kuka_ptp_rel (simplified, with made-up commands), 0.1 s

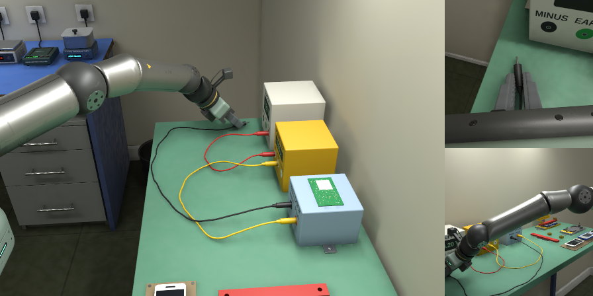R joints -47 79 17 36 -59 38 -116, 625 623 18, 63 23 -74, 34 -94 -1, 11. Torso joints 525. Base. Camera 517 -471 624, 5 84 -53, 100 -7 -1

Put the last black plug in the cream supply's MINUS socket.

PTP_REL {A1 0.24, A2 -1.83, A3 -0.80, A4 2.76, A5 -0.21, A6 -1.61, A7 3.69}
GRIP(0.0)
